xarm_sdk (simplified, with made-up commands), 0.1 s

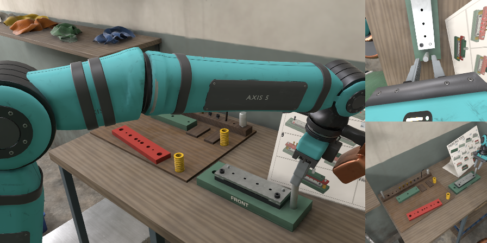R 536 -450 118, 6 25 -97, 97 -23 0, 28. Base. Camera -111 -486 572, 81 39 -45, 40 -91 -6
arm.set_servo_cartesian([535.6, -450.1, 118.1, -179.9, -15.1, 77.0])
arm.set_gripper_position(217)
base.move(0.0, 0.0, 0.0)

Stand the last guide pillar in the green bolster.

arm.set_servo_cartesian([556.7, -425.2, 146.6, -179.8, -15.7, 75.9])
base.move(0.2, 0.0, 0.0)
